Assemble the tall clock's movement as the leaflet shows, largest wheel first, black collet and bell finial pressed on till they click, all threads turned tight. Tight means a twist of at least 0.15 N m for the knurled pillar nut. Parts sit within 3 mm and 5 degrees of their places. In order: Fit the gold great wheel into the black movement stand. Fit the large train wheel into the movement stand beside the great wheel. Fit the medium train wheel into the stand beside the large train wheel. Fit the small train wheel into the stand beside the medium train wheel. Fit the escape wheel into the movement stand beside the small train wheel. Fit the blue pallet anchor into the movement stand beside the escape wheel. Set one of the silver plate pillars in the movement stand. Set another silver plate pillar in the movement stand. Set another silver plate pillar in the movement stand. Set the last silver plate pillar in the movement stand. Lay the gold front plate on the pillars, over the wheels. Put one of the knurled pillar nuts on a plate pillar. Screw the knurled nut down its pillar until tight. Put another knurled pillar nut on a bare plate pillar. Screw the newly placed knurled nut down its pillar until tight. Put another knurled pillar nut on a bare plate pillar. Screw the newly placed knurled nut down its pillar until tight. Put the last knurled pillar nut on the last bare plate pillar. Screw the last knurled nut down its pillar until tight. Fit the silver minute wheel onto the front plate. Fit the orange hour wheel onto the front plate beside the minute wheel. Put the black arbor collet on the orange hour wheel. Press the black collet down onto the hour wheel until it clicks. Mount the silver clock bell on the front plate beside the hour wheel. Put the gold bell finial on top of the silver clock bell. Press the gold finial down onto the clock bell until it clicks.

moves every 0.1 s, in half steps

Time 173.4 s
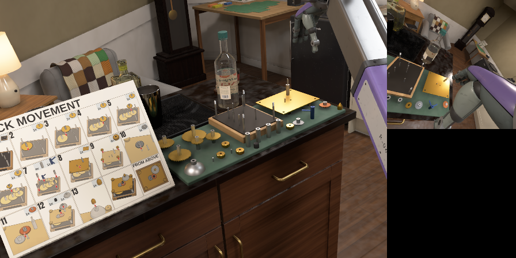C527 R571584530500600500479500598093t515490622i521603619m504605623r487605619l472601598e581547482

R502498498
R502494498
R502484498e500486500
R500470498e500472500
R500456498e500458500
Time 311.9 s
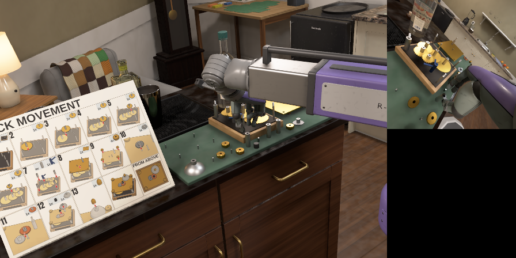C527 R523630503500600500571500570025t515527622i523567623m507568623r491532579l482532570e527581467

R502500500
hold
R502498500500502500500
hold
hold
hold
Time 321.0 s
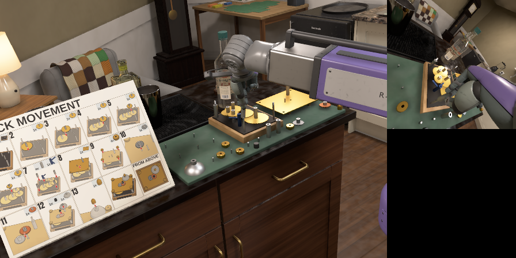C527 R522618516510599508505492600006t514537622i523555621m506559623r492529566l483531559e539573468

R502482500
R502488500
R502492498
hold
hold
R502498500
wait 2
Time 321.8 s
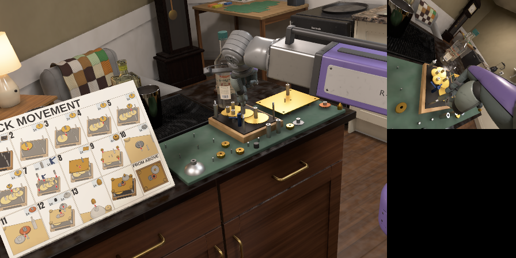C527 R522616516510599508505492600006t514537622i523555621m506559623r492529566l483531559e539571468

hold
R499498496501500492500
R497500495502500486500
R497506495502500488500
R500510498
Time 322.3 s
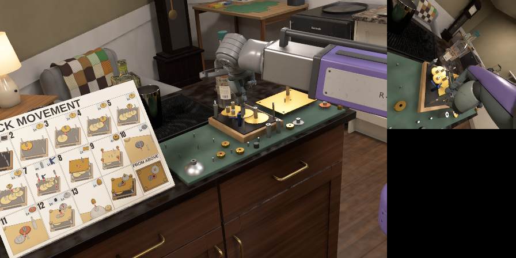C527 R521617515517598509504490599006t514537622i523555621m506559623r492529566l483531559e536572468

R502508498
R502504500
hold
R504500501
hold
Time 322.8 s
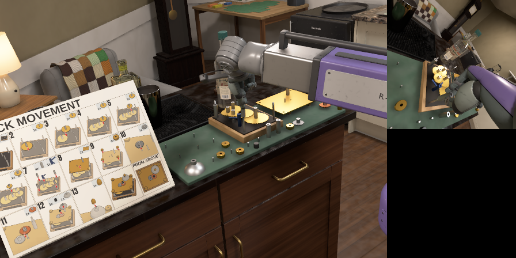C527 R522618515517598509504490599006t514537622i523555621m506559623r492529566l483531559e536573468

hold
hold
R502514498
R502532498
R502544498
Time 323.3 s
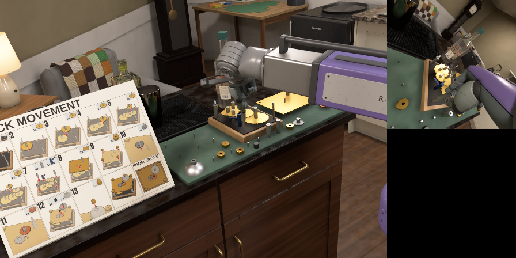C527 R522622515517598509504490599006t514537622i523555621m506559623r492529566l483531559e536576468

R502548500
R502544500
R504538501
R504522501
hold
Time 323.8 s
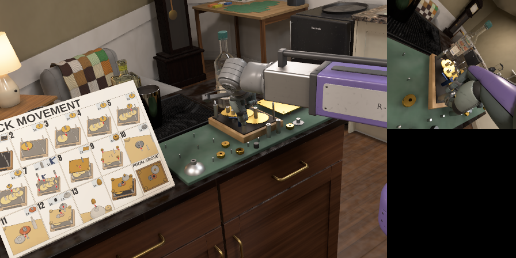C527 R521631515517598509505490599005t515536622i523555621m506558622r492529566l483531559e536584468

hold
R502498500t501505498i499498499
Rt500502500i500499500m500499500r500500499l501500500
R504498501t500499500i500501500m500501500r500500501l501500500
Rr499500500l500500501
Rm500501500r500500499l500500501
Rt500499500i500501500m500502500r500500499l500501500
Rt500497500i500503501m500504500l501500500
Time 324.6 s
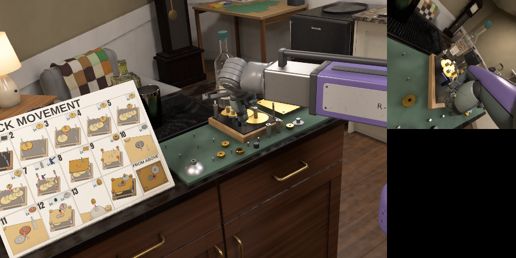C527 R522631515517598509505490599010t515534622i523557622m506560623r492529567l483531559e536584468

Rt500493499i500510501m500507500r500500503l500500502
Ri500510501r499500505l500500507
Rt500497500i500506500r499500505l499501506
Rr499500505l499501505
Rr500501503l500501504
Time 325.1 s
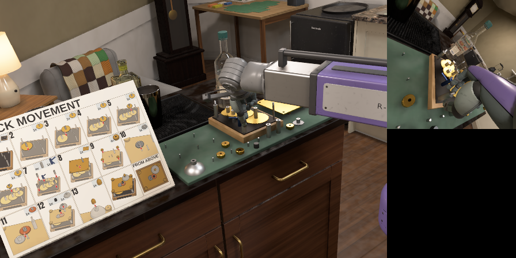C527 R522631515517598509505490599024t514528622i523567623m506566623r492529574l482532566e536584468

Rr500501503
Rr500501502l500501502
Rr500501502l500501502
hold
Rr500501501
R508492499t500499500i500501500m501501500l500500502
R518484499
R539480496497500508500l500500501
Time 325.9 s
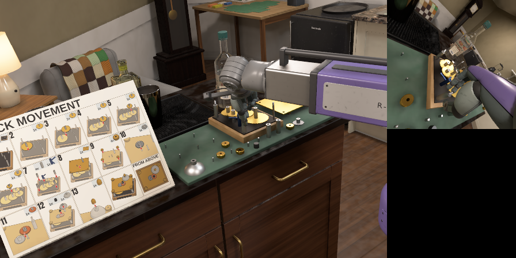C527 R523630515517598509504490599025t514528622i523567623m506567623r492532578l482533570e537583468

R566488495491500517500
R578496495488500522500
R572502496489502520500
R553504497491502515500
R533506497
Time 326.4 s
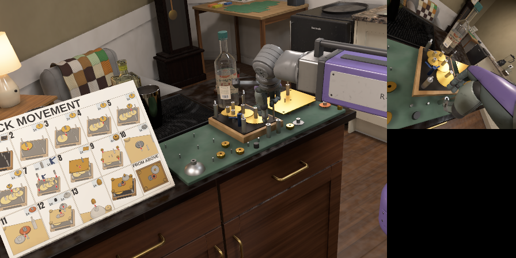C527 R538629514502600501506499600025t514527622i523568623m507567623r492532578l482533570e557581468

R520504499
R510504500500500502500
R506502499
hold
hold
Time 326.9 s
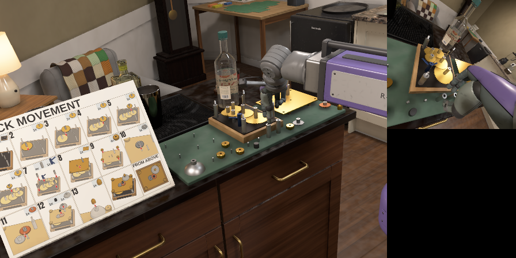C527 R540630514500600500506500600025t514527622i523568623m507567623r492532578l482533570e560582468

hold
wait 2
R502516500
R502530500
R500534500
R500526500498498500500
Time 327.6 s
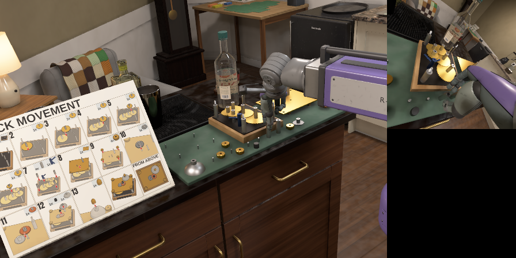C527 R540636514500600500506500600025t514527622i523568623m507567623r492532578l482533570e560585468

R500518500
R502510498500500500500
R502504498
hold
R502500500
hold
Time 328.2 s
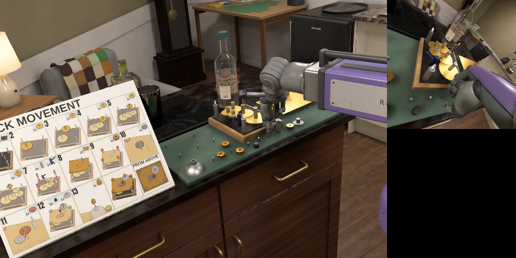C527 R540638514500600500506500600025t514527622i523568623m507567623r492532578l482533570e560588468

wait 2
Rt501504500i500499500m500497500
Rt501506500i500498500m500496500
Rm500496500
Rt500505500i500498500m500496500
Rt500504500i500498500m500496500
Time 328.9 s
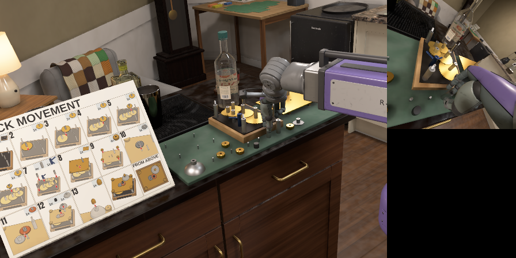C527 R540638514500600500506500600016t515533622i523566623m507563623r492532578l482533570e560588468

Rt500504500i500498500m500496500
Rt500504500i500497500m500495500
Rt500504500m500495500
Rt500499500i500497500m499500500
Ri500497500
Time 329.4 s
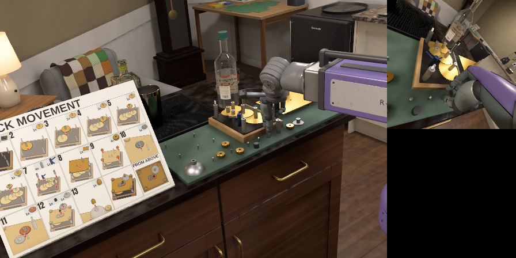C527 R540638514500600500506500600009t515536623i523562623m507559624r492532578l482533570e560588468

hold
Ri500496499
Ri500496499
Rt500502499i500501500
Rt500506498i499500500m500497499r500499498l501499499
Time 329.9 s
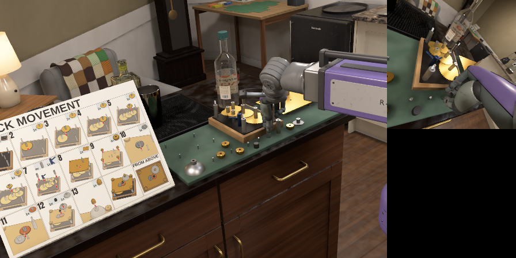C527 R540638514500600500506500600009t515535622i524558622m506559623r492532578l482533570e560588468

Rr500499496l501499497
Ri500498500r500499496l501499496
Rr500499496
Rr500499496l501500497
Rt500505499m500497499r500499496
